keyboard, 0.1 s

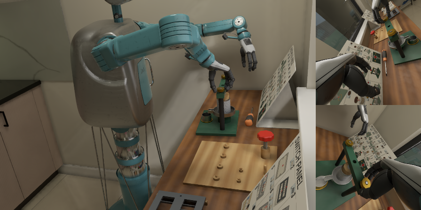R 206 468 1219, 0 100 0, 96 0 29, 38, tips 15 21 125, 23 73 126, 6 73 126. L 394 477 1503, 0 100 0, -23 0 97, 58, tips 15 -10 125, 24 -83 125, 7 -83 126. Base. Camera 680, -5 39 92, 99 12 0

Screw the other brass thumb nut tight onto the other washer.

R> a1 s1 x6 thumb 0 5 0 index 0 -7 0 middle 0 -6 0
